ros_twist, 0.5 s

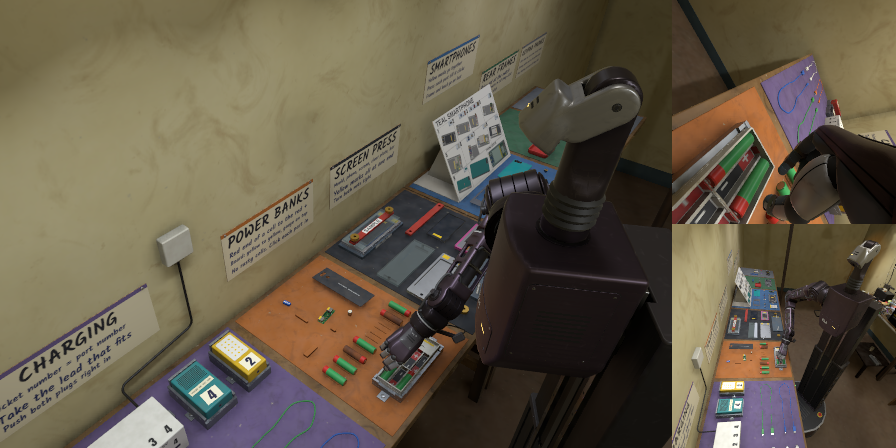R 240 -199 883, 36 -22 -91, 51 86 0, 14, tips 12 21 104, 13 58 105, 5 36 62, -8 34 56, -18 33 50. Base. Camera 276 568 1885, 10 -78 -62, -99 -15 2

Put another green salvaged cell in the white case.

twist: {linear: {x: 0.078, y: -0.088, z: -0.027}, angular: {x: -0.13, y: -0.21, z: 0.00}}
gripper: {position: 0.024}
thumb: {thumb_x: 0.001, thumb_y: -0.009, thumb_z: 0.000}
index: {index_x: 0.001, index_y: 0.009, index_z: 0.000}
middle: {middle_x: 0.000, middle_y: 0.000, middle_z: 0.000}
ring: {ring_x: 0.000, ring_y: 0.000, ring_z: 0.000}
little: {little_x: 0.000, little_y: 0.000, little_z: 0.000}
cmd_vel: {linear: {x: 0.000, y: 0.000}, angular: {z: 0.000}}
